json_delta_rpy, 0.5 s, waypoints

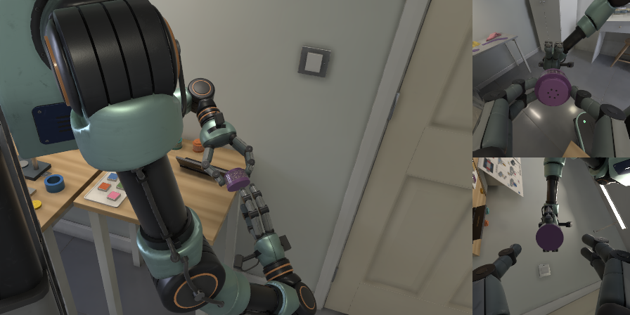R 360 -53 222, 0 91 42, -22 -41 88, 95, tips 0 -57 145, 12 55 146, -12 55 146. L 363 14 249, -1 -90 -43, -98 10 -19, 47, tips 0 36 145, 12 -28 146, -12 -27 146. Base. Camera 4 -591 804, 41 70 -58, 88 -46 7

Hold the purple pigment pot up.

{"right": {"position": {"x": -0.6, "y": 31.8, "z": 15.0}, "grip": 0.50, "thumb": {"thumb_x": 0.0, "thumb_y": 14.0, "thumb_z": 0.0}, "index": {"index_x": 0.0, "index_y": -19.7, "index_z": 0.0}, "middle": {"middle_x": 0.0, "middle_y": -19.7, "middle_z": 0.0}}, "left": {"position": {"x": 0.6, "y": 0.1, "z": -0.3}, "rotation": {"roll": 0.1, "pitch": 0.2, "yaw": 0.2}, "grip": 0.26, "thumb": {"thumb_x": 0.0, "thumb_y": -32.7, "thumb_z": -10.9}, "index": {"index_x": 0.0, "index_y": 26.6, "index_z": -9.0}, "middle": {"middle_x": 0.0, "middle_y": 25.7, "middle_z": -8.3}}}
